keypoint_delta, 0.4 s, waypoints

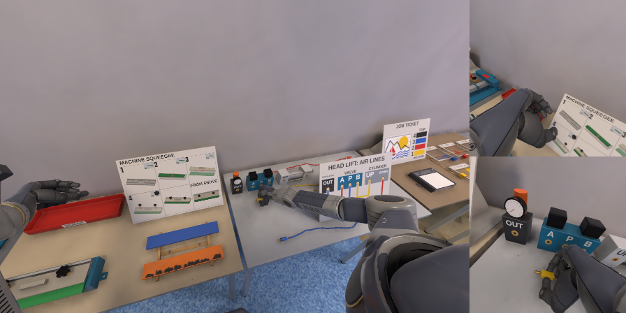R 129 752 496, -37 93 -3, -7 0 100, 2, tips 18 34 106, 18 58 107, 7 43 66, -10 41 59, -21 40 53. L -430 379 282, 35 68 64, 88 0 -48, 26, tips 15 -26 125, 21 -67 125, 4 -67 125, -12 -68 122, -28 -70 109. Base. Camera 749, 0 67 75, 100 0 0

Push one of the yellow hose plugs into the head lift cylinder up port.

R491438493500500506501500497t501510494i502490495m500501498r499502497l500501498 L501500500495500502503499498t500500500i500500500m500500500r500500500l500500500 B500500500
